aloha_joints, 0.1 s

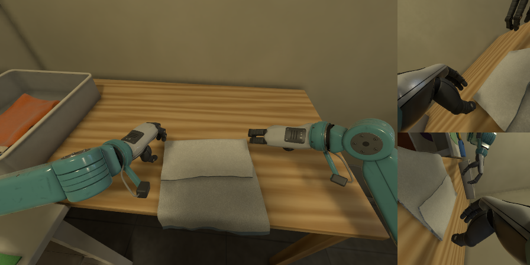R joints 36 33 -16 118 67 -69 -61, 535 -144 115, 59 17 -79, 1 98 21, 42, tips 15 18 125, 21 75 125, 4 75 125. L joints 51 53 -58 142 8 -76 65, 485 154 113, 41 -9 -91, -89 19 -42, 42, tips 15 -18 124, 21 -75 125, 4 -75 125. Torso joints 220. Base. Head 6 46. Camera 186 8 495, 69 7 -72, 10 -99 0
[0.888, 0.928, -1.018, 2.485, 0.132, -1.328, 1.135, 0.44, 0.015, -0.018, 0.124, 0.021, -0.075, 0.125, 0.004, -0.075, 0.125, 0.620, 0.573, -0.283, 2.051, 1.168, -1.199, -1.071, 0.44, 0.015, 0.018, 0.125, 0.021, 0.075, 0.125, 0.004, 0.075, 0.125, 0.220, 0.000, 0.000, 0.000, 0.101, 0.800]

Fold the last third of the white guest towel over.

[0.940, 0.900, -0.996, 2.454, 0.226, -1.372, 1.110, 0.44, 0.015, -0.018, 0.124, 0.021, -0.075, 0.125, 0.004, -0.076, 0.125, 0.647, 0.533, -0.301, 2.055, 1.045, -1.225, -0.879, 0.44, 0.015, 0.018, 0.125, 0.021, 0.076, 0.125, 0.004, 0.075, 0.125, 0.220, 0.000, 0.000, 0.000, 0.100, 0.799]
